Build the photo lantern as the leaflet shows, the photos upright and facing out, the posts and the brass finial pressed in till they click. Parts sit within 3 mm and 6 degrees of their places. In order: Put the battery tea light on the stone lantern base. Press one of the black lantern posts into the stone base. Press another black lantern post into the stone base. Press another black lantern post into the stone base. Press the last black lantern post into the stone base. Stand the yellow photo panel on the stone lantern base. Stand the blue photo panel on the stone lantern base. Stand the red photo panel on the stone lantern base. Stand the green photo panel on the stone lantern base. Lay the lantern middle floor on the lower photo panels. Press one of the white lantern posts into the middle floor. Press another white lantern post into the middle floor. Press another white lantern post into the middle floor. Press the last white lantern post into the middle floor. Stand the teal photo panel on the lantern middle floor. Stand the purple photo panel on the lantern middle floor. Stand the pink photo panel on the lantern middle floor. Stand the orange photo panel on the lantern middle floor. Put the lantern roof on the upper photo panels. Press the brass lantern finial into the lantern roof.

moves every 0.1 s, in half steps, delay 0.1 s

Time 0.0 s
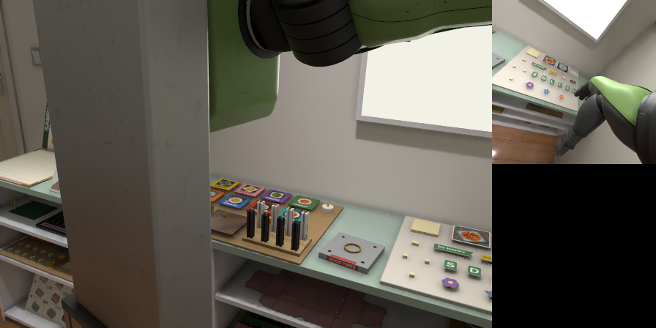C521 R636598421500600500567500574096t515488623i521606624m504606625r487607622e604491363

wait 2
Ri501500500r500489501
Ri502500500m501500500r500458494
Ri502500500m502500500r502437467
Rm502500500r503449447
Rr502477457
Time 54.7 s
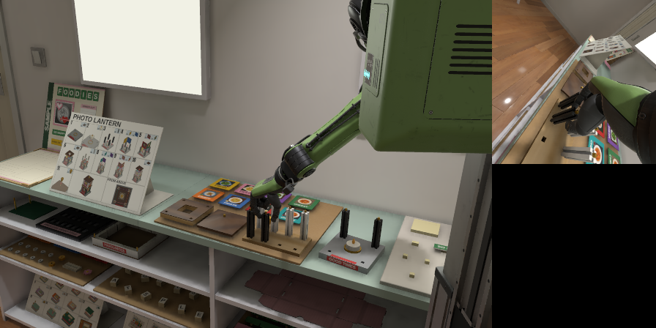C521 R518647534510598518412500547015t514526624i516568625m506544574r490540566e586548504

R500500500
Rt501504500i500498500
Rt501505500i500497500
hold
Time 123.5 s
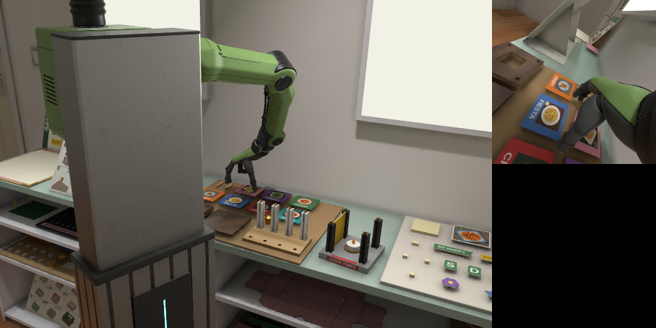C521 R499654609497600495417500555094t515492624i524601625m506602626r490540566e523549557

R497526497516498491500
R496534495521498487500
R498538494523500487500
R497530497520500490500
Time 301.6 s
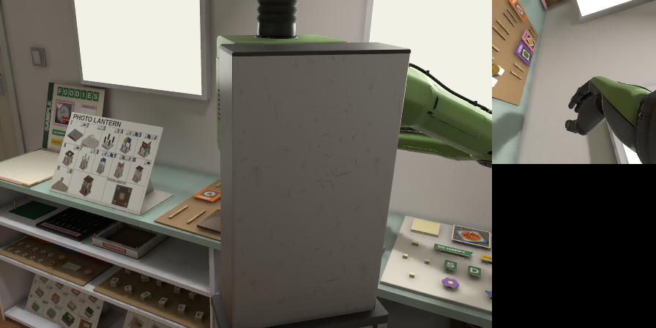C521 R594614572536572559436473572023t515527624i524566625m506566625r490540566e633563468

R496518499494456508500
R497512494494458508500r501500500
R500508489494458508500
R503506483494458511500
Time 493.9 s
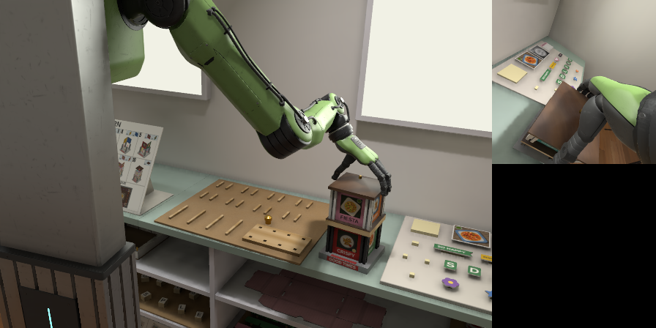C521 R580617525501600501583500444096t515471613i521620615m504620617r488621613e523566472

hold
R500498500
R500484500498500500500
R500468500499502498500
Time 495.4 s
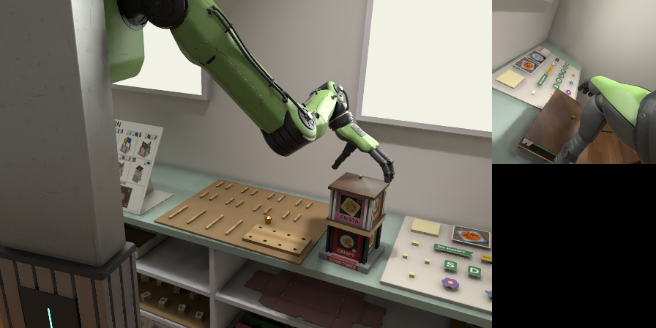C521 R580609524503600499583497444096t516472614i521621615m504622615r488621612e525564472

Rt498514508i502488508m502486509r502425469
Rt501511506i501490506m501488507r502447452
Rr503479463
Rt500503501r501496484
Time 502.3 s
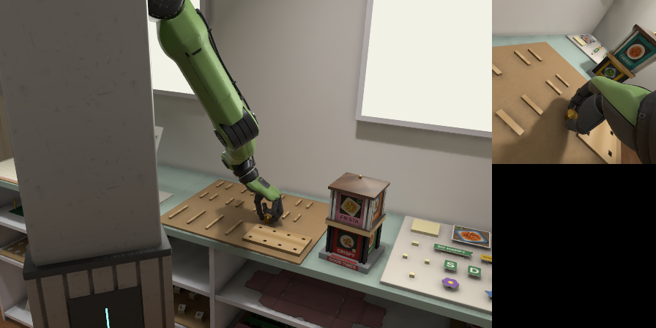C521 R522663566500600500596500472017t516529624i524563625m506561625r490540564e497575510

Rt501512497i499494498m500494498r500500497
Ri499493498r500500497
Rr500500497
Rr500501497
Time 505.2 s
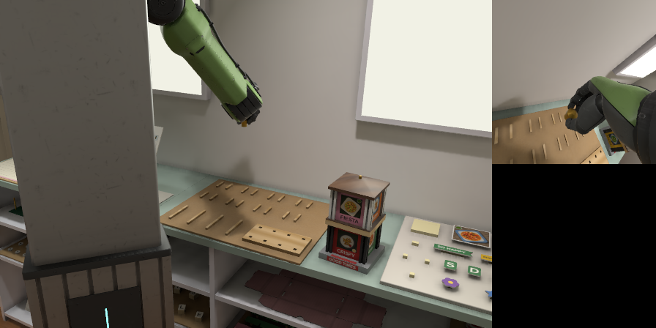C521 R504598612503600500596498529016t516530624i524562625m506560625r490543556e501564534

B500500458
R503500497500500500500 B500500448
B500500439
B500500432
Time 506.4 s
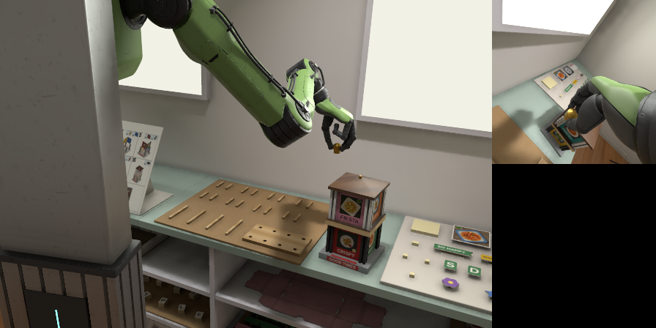C521 R571598542502600498596497471016t515530624i524562625m506560625r490543556e525564479

R498500501 B500500454
B500500465
B500500477
B500500489
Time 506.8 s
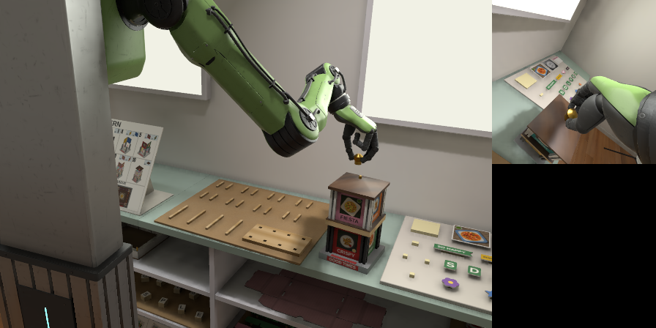C521 R578598525502600498592498461016t515530624i523562625m506560625r490543556e526564468

R500498502
hold
hold
hold
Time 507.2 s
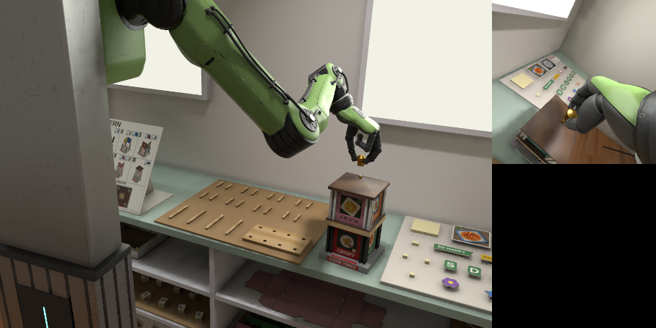C521 R579598524502600498592498460016t515530624i523562625m506560625r490543556e526564467

R500508498
R501518496
R501526496
R500524498502500500500
R500514500
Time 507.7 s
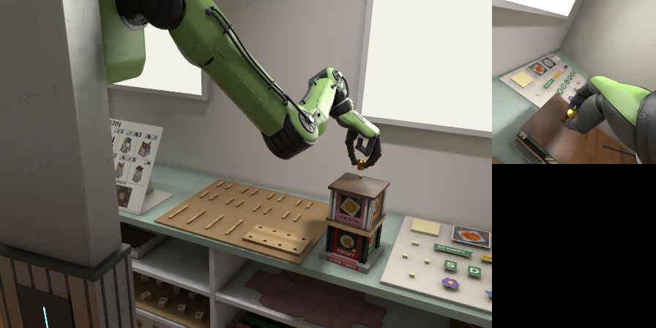C521 R579602524501600498592498461016t515530624i523562625m506560625r490543556e525565467

hold
hold
R500504500
R500508498500502500500
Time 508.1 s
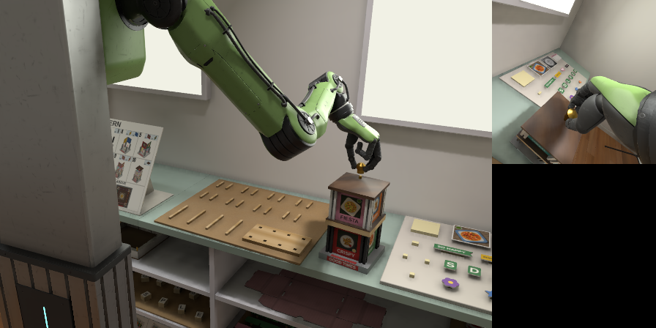C521 R579603524501600499592499460016t515530624i523562625m506560625r490543556e525565466

R501506496
hold
hold
hold
R498500502500502500500
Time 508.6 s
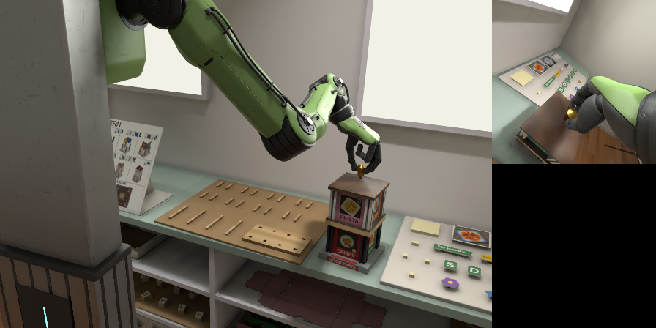C521 R579604523501600499591499460016t515530624i523562625m506560625r490543556e524565466

R500502502502502500500
R500504500
R500506500
R498506500
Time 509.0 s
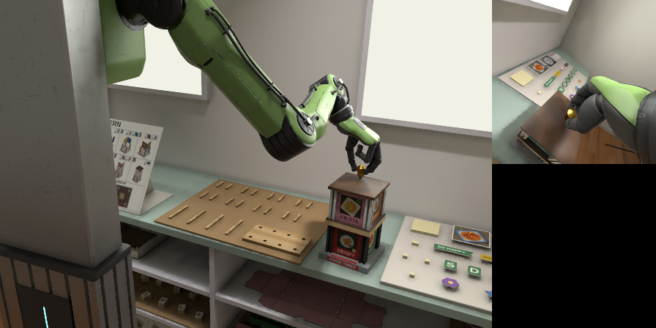C521 R579605523501600500591499459016t515530624i523562625m506560625r490543556e524565466

R498506502
hold
hold
hold
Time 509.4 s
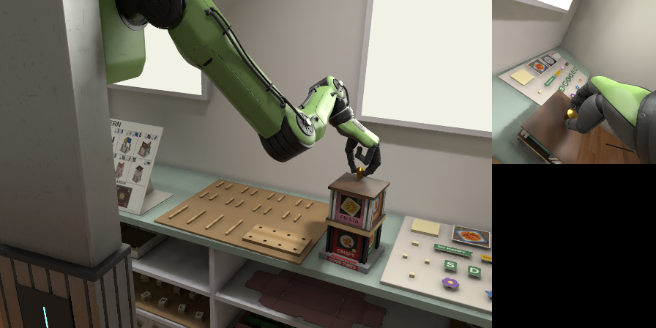C521 R579606523501600500591499459016t515530624i523562625m506560625r490543556e524566466

R500504500t502522492i498488496m500491496r500499500
R500508500500498500500t504532486i498484493m500486493
R500512498i497483493
R499514496t504532486i497482493m499484493
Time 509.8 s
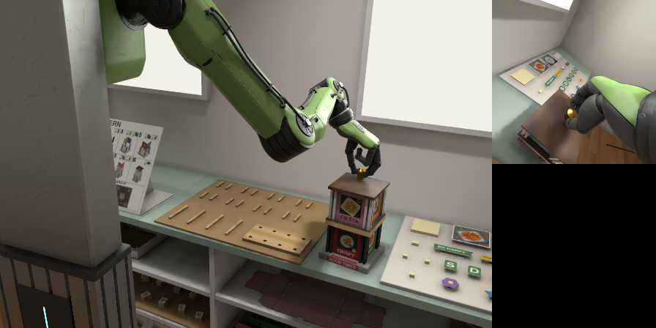C521 R579607523501600500592499460015t515531624i524562625m507560625r490543556e524566466

R499520496r500501500
R499526496500500502500
R499530494
R499530494
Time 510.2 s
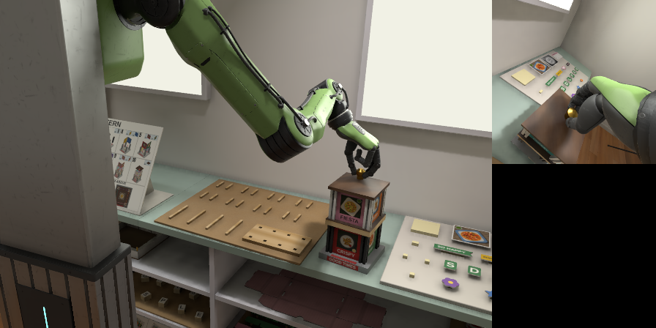C521 R579607523502600501592499460014t516531624i524562625m507560625r490543556e523566466

R501532494
R501530494
R501520496
R504500501t504530487i497484495m499488494
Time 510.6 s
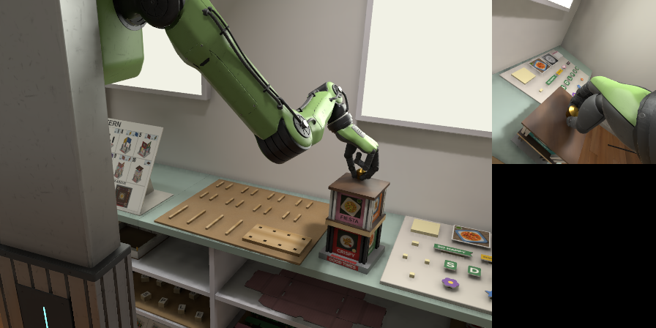C521 R579609523501600501592499460008t515534623i524560624m506554623r490543556e523566465

R502492502
R501486504
R501486504500502500500
R499488504
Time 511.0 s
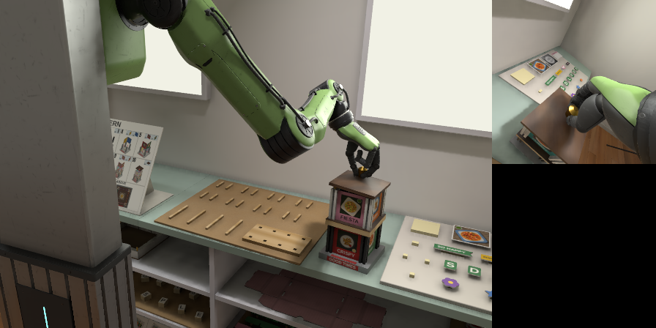C521 R579607523501600500591499459008t516535623i524562626m507554624r490543556e524566466

R500492502t503528487i496481492
hold
R500498500
hold
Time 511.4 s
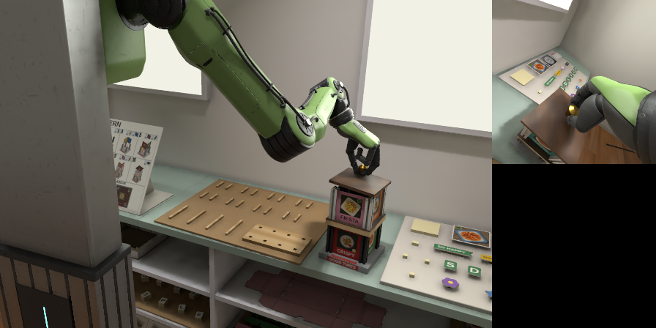C521 R579606523501600500591499459007t516535623i524562626m507554624r490543556e524566466

R498498500
R498498498500498498500
R496498497503496496500
R496500497503496496500
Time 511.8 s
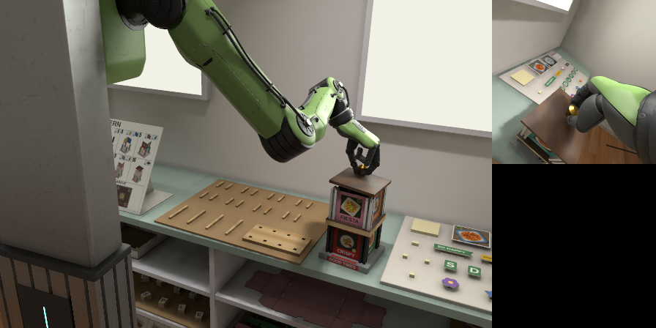C521 R579606523502600501592498460007t516536623i524562626m507554624r490543556e524566465

R495500495503496496500
Rt502527488i497480492
hold
hold
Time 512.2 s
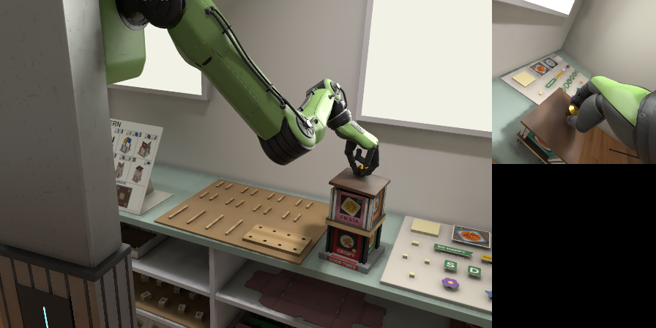C521 R579606522504600502592497462007t516536623i524562626m507554624r490543556e523566463

R500500500
R500504500
R500506500
R498506500
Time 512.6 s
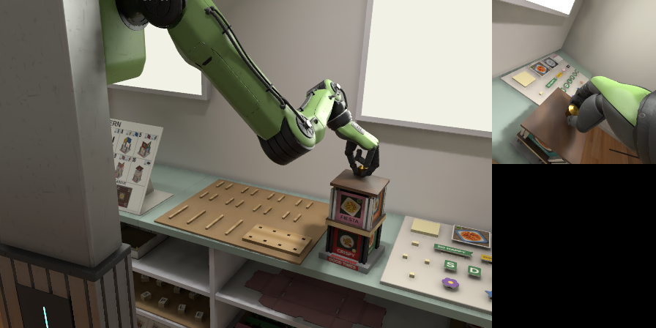C521 R579607523504600502592497462007t515536623i525562625m507554624r490543556e523566463

R498508500
R500510500500498502500
R500512502
R497512504499500504500
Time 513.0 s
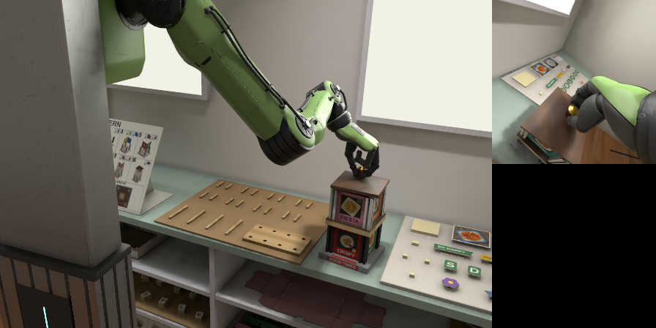C521 R579607522505600503593497463008t515535623i525561625m507553624r490543556e523566462

R497512506
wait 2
R497508506
R497504506
R497500506
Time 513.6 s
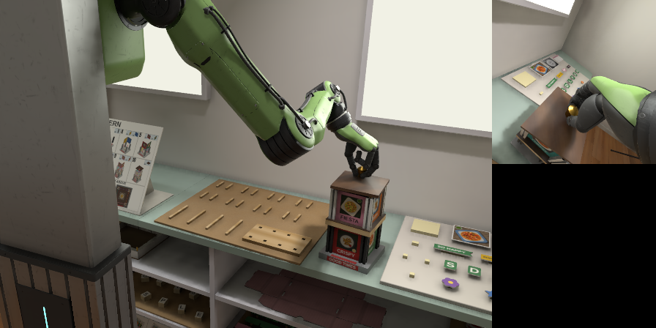C521 R579607522504600503593497462008t515535623i525562625m507554624r490543556e523566462

R497498506
R497498504500500502500
Rt503521492i496484494m499493496r500500499
Rt502518493i497485495m499494497
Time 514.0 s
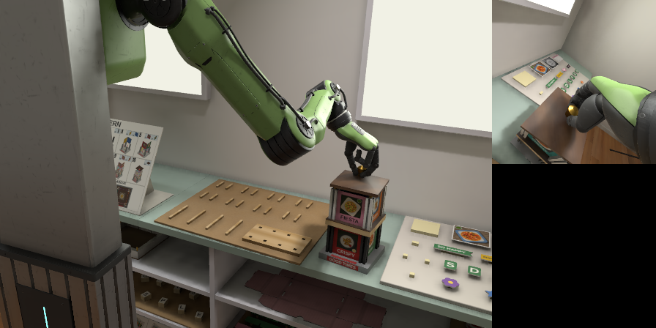C521 R578607522504600502592497462007t515535623i525561625m507553624r490543556e523566462

hold
hold
R500498500500502502500t503520492i496484494m499493496
R500496502502506502500t503523490i496483493m499492495r500500501
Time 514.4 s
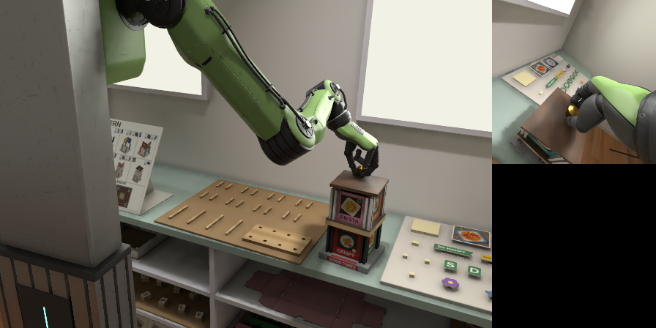C521 R578607522504600502592497462008t515535623i525561625m506554624r490543555e523566463

R500498502504512501500t503524490i496482493
R500498502506514501500t504526490i497480493m499490495
Rt504526489
hold
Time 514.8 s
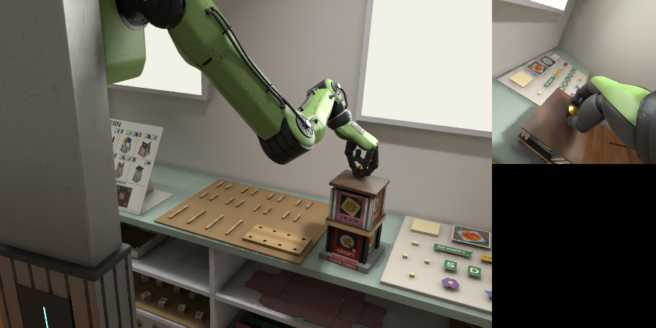C521 R578606523503600504589499454005t514536623i526562626m505551623r490543556e523566464

R498500498500500500500t505526489i494478491
Ri493476490m501495498
Rt506527488i493475490
R498504502t506528487i494475490
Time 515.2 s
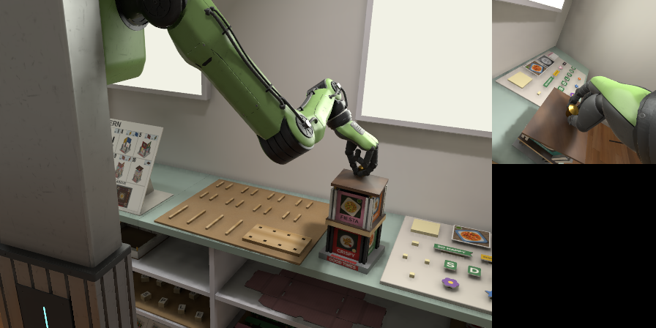C521 R578606523504600504589499454003t514537623i524563626m505548622r490543556e523566464

R498506502t504522491i498481493m500497498
R498506502t499508498i501492498m500499500
Rt498500500i502499500m500501501
Rt497498499i501501499m500503500
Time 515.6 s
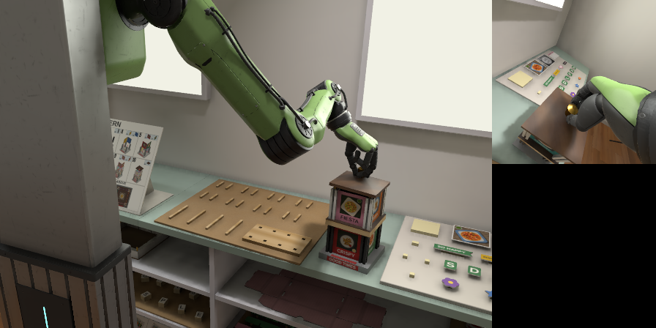C521 R578608523503600505589499454005t517536624i523564627m506548622r490543556e523566464

R499498504t498498499i500502499m500504500
R500498502500500500500t499496499i500503499m500506500
Rt500487501i500511500m500519502r500498504
Rt501485501i500512499m500523502r500497506
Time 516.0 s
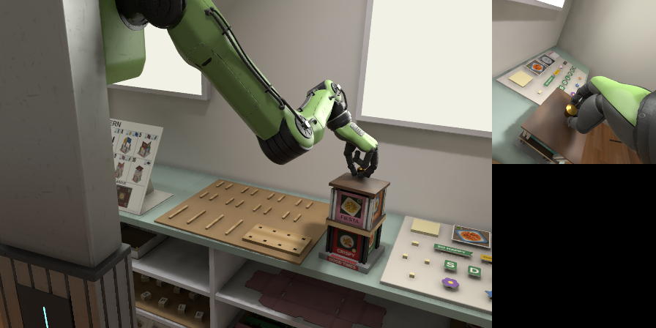C521 R578607523503600505589499454013t514532623i524568626m506553622r490543556e523566464

Rt501489501i500506499m500527501r500497507
Ri500500499m500513501r500499505
Ri500498500m500502501r500500504
R500494500m500495501
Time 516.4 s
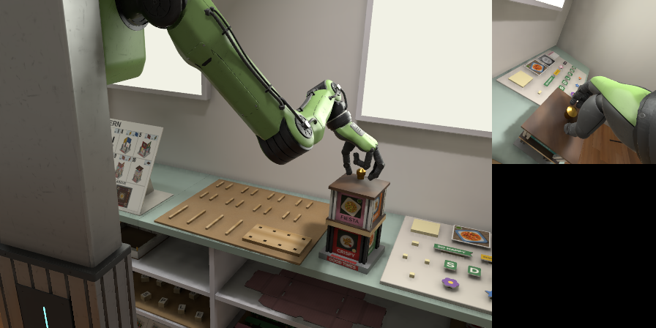C521 R578607523503600505589499454043t515519624i524576625m506580624r490540564e523566464

R500488500
R498482502500502498500i500499500
R498482500
R500488500
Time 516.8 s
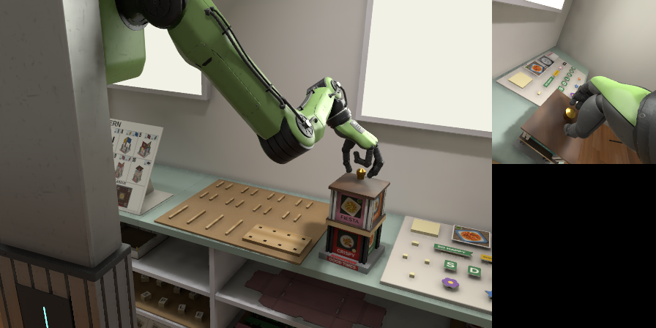C521 R578605523504600505589499454040t515519624i524575625m506575625r490540566e524566464

R500494498498500500500
hold
R500500500
R500498500
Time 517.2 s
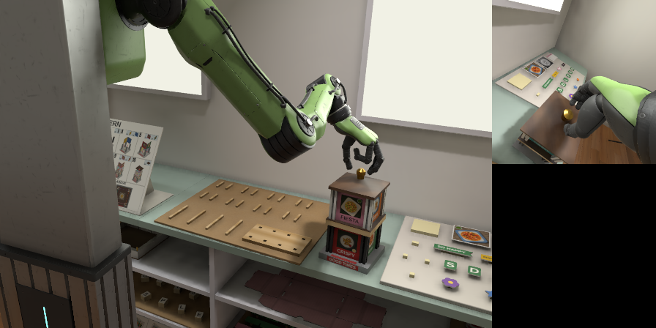C521 R578604523504600504589498454040t515519624i524574625m506575625r490540566e524565465

R500482502
R495464503498500498500
R475456504503496494500
R453454504510492490500
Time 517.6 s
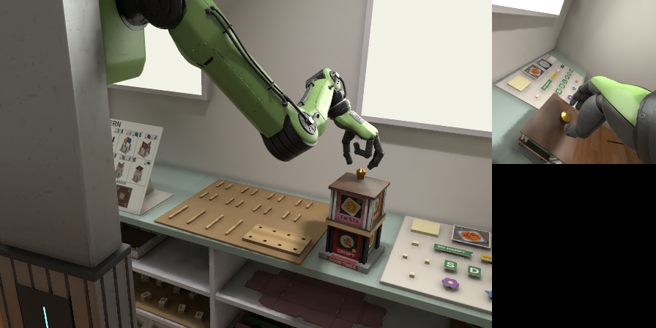C521 R576597523506600505589496454040t515519624i524574625m506575625r490540566e525564464

R431452502514486488500
R416448502518480489500
R408450502520478489500
R408454502520476491500
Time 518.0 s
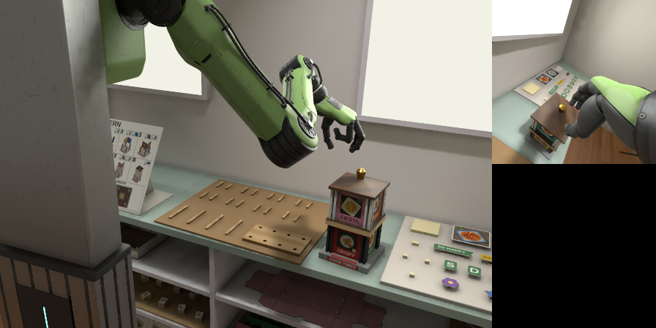C521 R560586524514597519594493466040t515519624i524574625m506575625r490540566e523565453

R424464503517480495500
R447476503513486498500
R471488503506492499500
hold
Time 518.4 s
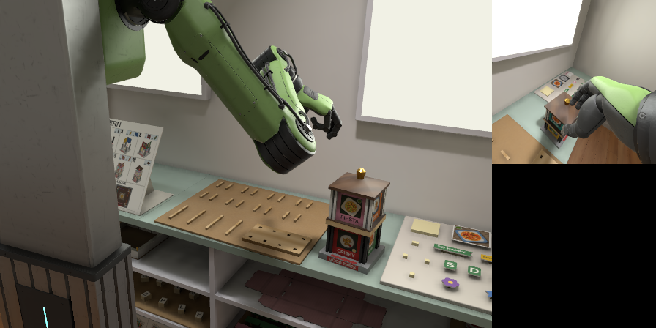C521 R548580524514595529597493476040t515519624i524574625m506575625r490540566e521565447

hold
R500502502
hold
hold
hold
